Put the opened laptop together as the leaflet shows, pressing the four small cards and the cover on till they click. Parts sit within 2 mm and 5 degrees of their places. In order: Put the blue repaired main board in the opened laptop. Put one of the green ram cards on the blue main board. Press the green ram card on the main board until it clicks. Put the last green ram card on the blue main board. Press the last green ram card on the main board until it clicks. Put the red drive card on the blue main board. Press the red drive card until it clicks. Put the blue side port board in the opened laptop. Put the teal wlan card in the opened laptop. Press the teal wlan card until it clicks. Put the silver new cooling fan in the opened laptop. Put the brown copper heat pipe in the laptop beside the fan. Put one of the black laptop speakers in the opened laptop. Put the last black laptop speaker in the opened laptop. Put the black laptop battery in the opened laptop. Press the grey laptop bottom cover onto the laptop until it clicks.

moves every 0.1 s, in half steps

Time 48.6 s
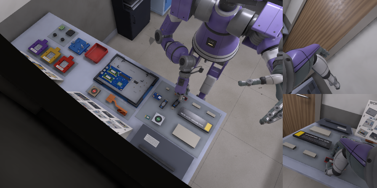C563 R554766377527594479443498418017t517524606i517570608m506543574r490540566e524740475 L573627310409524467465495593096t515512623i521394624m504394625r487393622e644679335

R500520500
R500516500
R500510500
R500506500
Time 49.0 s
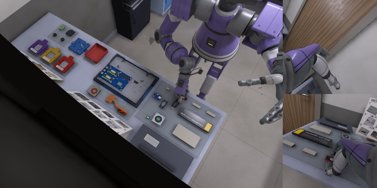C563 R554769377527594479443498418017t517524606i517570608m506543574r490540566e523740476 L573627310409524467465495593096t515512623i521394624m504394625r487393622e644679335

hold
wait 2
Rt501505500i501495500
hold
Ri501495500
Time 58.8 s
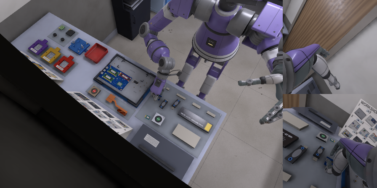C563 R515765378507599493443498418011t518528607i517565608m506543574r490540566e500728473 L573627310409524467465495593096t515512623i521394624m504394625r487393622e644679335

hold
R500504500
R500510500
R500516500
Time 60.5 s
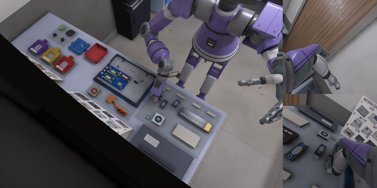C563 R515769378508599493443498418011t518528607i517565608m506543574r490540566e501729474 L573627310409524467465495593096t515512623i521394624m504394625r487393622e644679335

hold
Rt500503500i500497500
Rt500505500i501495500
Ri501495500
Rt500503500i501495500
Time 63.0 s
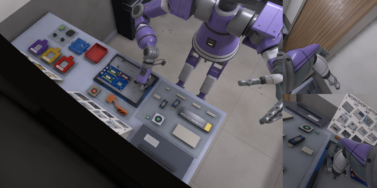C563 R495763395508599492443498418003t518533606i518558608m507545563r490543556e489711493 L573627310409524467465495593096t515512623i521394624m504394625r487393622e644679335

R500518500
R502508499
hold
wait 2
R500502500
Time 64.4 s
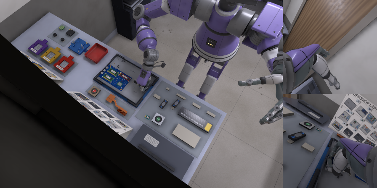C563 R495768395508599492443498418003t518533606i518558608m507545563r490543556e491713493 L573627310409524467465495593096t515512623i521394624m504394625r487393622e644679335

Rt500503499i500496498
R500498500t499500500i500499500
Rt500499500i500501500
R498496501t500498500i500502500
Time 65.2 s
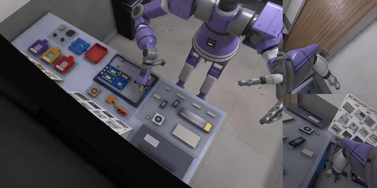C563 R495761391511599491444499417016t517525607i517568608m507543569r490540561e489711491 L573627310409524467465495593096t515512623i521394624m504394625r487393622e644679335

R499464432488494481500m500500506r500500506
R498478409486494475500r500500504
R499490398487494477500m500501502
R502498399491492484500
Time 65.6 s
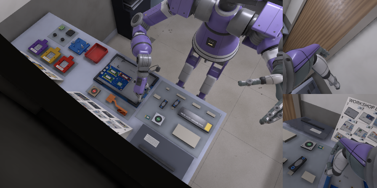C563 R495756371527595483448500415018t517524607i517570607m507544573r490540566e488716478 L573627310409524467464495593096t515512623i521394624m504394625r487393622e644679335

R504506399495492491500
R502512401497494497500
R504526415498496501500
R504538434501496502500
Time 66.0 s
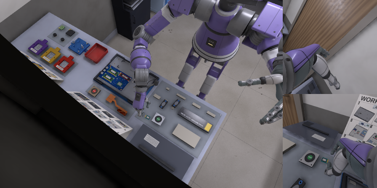C563 R496760351531594484452500412018t517524607i517570607m507544574r490540566e491720458 L573627310409524467464495593096t515512623i521394624m504394625r487393622e644679335

R501538466
R501532489
R501518502
R501506502
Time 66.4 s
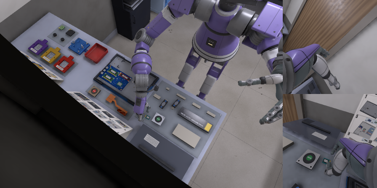C563 R496765349530594484453500412018t517524607i517570607m507544574r490540566e494722453 L573627310409524467465495593096t515512623i521394624m504394625r487393622e644679335

hold
hold
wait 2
R502504499
R506512498
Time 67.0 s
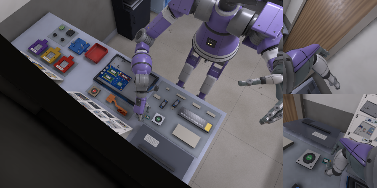C563 R496766349530594484453500412018t517524607i517570607m507544574r490540566e494722453 L573627310409524467465495593096t515512623i521394624m504394625r487393622e644679335

R506522498
R503528497
R501524498
R500516500
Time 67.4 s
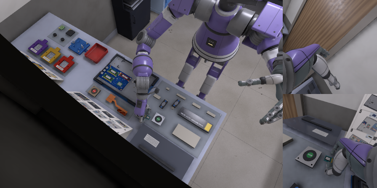C563 R497771348530594484453500412018t517524607i517570607m507544574r490540566e496724453 L573627310409524467465495593096t515512623i521394624m504394625r487393622e644679335

R500508500
hold
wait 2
Rt501505500i501495501
hold
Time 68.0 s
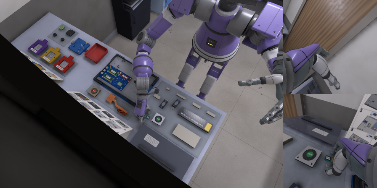C563 R497772348530594484453500412016t517525607i517568608m507544574r490540566e496724453 L573627310409524467465495593096t515512623i521394624m504394625r487393622e644679335

Ri500495500
Rt500502500i500494500
Ri501494500
Rt500502500i501494500
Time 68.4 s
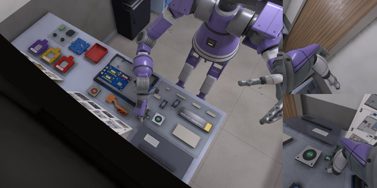C563 R497772348530594484453500412009t517529607i518562609m507544574r490540566e496724453 L573627310409524467465495593096t515512623i521394624m504394625r487393622e644679335

Rt500500499i500498499
Rt500503497i500497497m500500499r500500499
Rt500506497i501495496m500500497r500500497
hold
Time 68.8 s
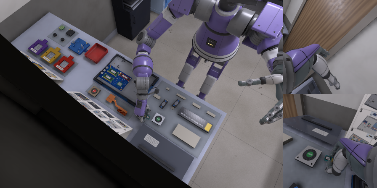C563 R497772348530594484453500412009t518529607i518562608m507544572r490540564e496724453 L573627310409524467465495593096t515512623i521394624m504394625r487393622e644679335

Rm500500497r500500497
Rm500500497r500500497
Rm500500497
Rm500500497r500500497
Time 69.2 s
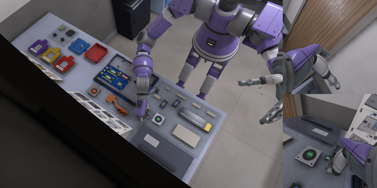C563 R497772348530594484453500412008t518530607i518562608m507544568r490540561e496724453 L573627310409524467465495593096t515512623i521394624m504394625r487393622e644679335

hold
R500492500m500500497r500501497
R500480500
R498458507m500500497e480486510
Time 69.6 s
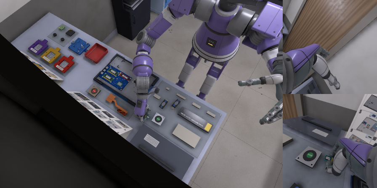C563 R497770348530594484453500412008t518530607i518562608m507544565r490541557e496724453 L573627310409524467465495593096t515512623i521394624m504394625r487393622e644679335

R494436521m500501498r500501499e471478523
R484436546500502500500e468476547
R474454576498504499500
R469472599498506499500r500501499
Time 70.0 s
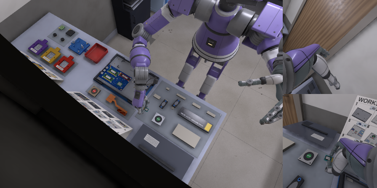C563 R494758358530594482451499413009t518530607i518562608m507545563r490542556e489719463 L573627309409524467465495593096t515512623i521394624m504394625r487393622e644679335

R464484606499506498500
R463494609499506498500
R464500606499506498500
R466506604499504498500
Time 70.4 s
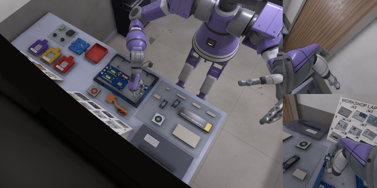C563 R486756382529593480447498415009t518530607i518562608m507545563r490543555e485709488 L573627310409524467465495593096t515512623i521394624m504394625r487393622e644679335

R464514604500504500500
R468522597500506500500
R472532583499504498500
R480538560499502498500
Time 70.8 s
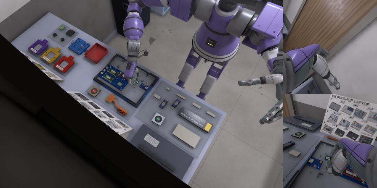C563 R480760403529593478444498417009t518530607i518562608m507545563r490543555e484691504 L573627310409524467465495593096t515512623i521394624m504394625r487393622e644679335

R491536526
R497526505
hold
hold
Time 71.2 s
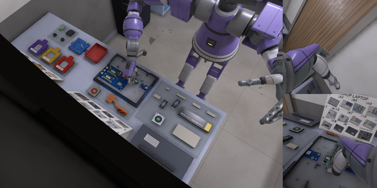C563 R479766406529593478444498418009t518530607i518562608m507545563r490543555e485691505 L573627310409524467465495593096t515512623i521394624m504394625r487393622e644679334

hold
R500502500502502499500
hold
R500502500502502501500
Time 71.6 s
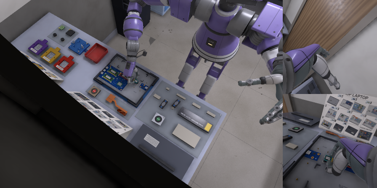C563 R478766406529593479443499418009t518530607i518562608m507545563r490543555e485691505 L573627310409524467465495593096t515512623i521394624m504394625r487393622e644679335

R500504500502502501500
R500510500502502501500
R500514500
R500512500
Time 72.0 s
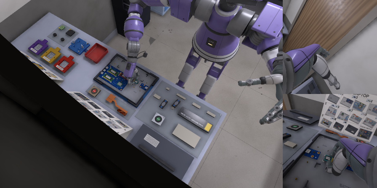C563 R479768406528594480442500419009t518530607i518562608m507545563r490543555e486694505 L573627310409524467465495593096t515512623i521394624m504394625r487393622e644679335

R500506500
R500504500
hold
hold
R500500500t500502498i500497498
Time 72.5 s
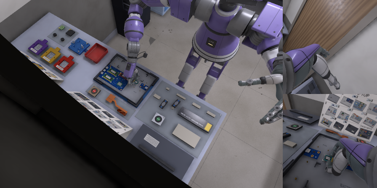C563 R479769406528594480442500419009t518530607i518562608m507545563r490543555e486695505 L573627310409524467465495593096t515512623i521394624m504394625r487393622e644679335

R500498500t499500500i500499500
Rt500499500i500501500
R500496500t500498500i500502500
R502492501t500497500i500503500
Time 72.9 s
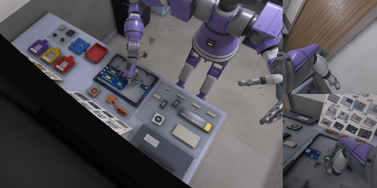C563 R479768406528594480442500419010t518529607i518563608m507545563r490543555e486694505 L573627310409524467465495593096t515512623i521394624m504394625r487393622e644679335

R507488504503500497500t499495500i499506500m500499505r500498505
R516490512509498495500t499497500m500499506r500499505
R524494518511498495500m500500506r500499505
R522502517508498493500m500500506r500499505
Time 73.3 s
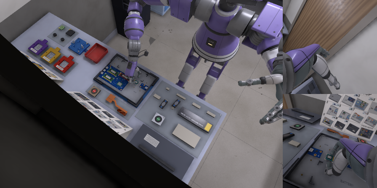C563 R482766409531594485442505418017t517525607i517569608m507544569r490541561e485691505 L573627310409524467465495593096t515512623i521394624m504394625r487393622e644679335

R514508511505498496500m500499505r500499505
R505510503
R502514501r500500502
R500514500t500500499
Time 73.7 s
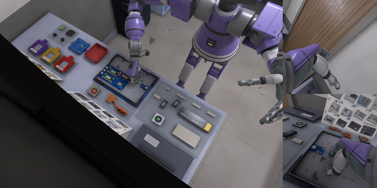C563 R484768410532594486443508418016t517525607i517568607m507543574r490540566e485691505 L573627310409524467465495593096t515512623i521394624m504394625r487393622e644679335

R501514502i500501500
R501514504
Ri499502502
R503510503503500497500i499503503
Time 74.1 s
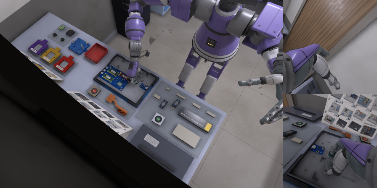C563 R484769409532594486443507418015t517525606i518567605m507543574r490540566e485692505 L573627310409524467465495593096t515512623i521394624m504394625r487393622e644679335

Ri499503504
hold
R501508504t500497500i498508504
R501498504t500496500i498509504
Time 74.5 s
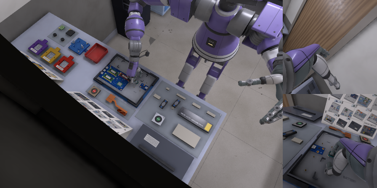C563 R484768410532594486443508418016t517524606i517568606m507543574r490540566e485692505 L573627310409524467465495593096t515512623i521394624m504394625r487393622e644679335

R501482504i498510504
R500454500i498508503
R500432500i500500499
R500440500i501496498
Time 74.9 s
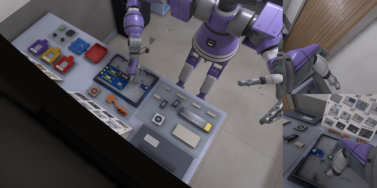C563 R484759410533594487443509418024t517521606i516577610m507543574r490540566e482683505 L573627310409524467465495593096t515512623i521394624m504394625r487393622e644679334

R502462499i501496498
R500480500
R500494500
hold
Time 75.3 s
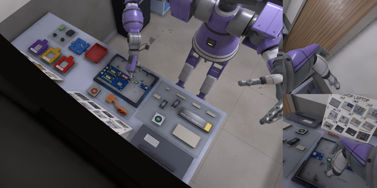C563 R484754410533594487443509418022t517521606i517573608m507543574r490540566e481677505 L573627310409524467465495593096t515512623i521394624m504394625r487393622e644679335

hold
hold
Rt500499504i499503505
Rt502491513i498513514
Rt501479517i498525516
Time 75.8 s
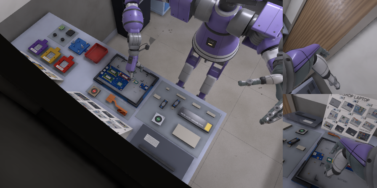C563 R484754410533594487443509418028t517518612i515579616m507543574r490540566e481677505 L573627310409524467465495593096t515512623i521394624m504394625r487393622e644679335

Rt498472511i500526508
Rt498479504
Ri501506499
Rt499495499
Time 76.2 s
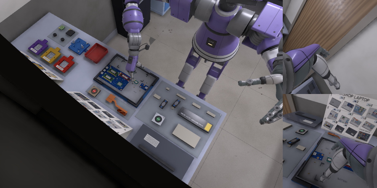C563 R484754410533594487443509418070t516489624i515606624m507543574r490540566e481677505 L573627310409524467465495593096t515512623i521394624m504394625r487393622e644679335

hold
Rt499506501i500497501
R504498491498500499500t500511501i500492502
R508498479497500497500t500511501i500489502
R517494459494500493500t500512500i500487501
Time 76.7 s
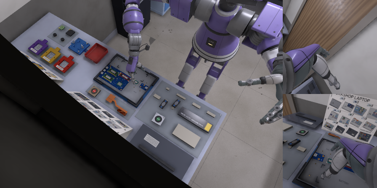C563 R485754408534593486444508418057t516498624i515597626m507543574r490540566e482681505 L573627310409524467465495593096t515512623i521394624m504394625r487393622e644679335

R528492440491500490500t500505500i500490500
R534490425488498489500t500505500i500498499
R536488417488498487500i500498500e512584449
R539490412488500487500t500505500i500498500
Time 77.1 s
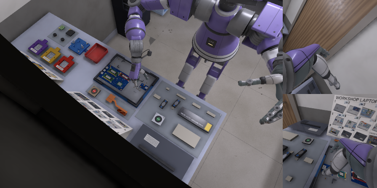C563 R492751392542588479445507417045t515506625i515589625m507543574r490540566e484700497 L573627310409524467465495593096t515512623i521394624m504394625r487393622e644679335

R540494409486500487500t500501500i500498500
R539500413488498489500t500502500i500497500
R541502413489498491500t500499500i499500500
R539506413490500493500
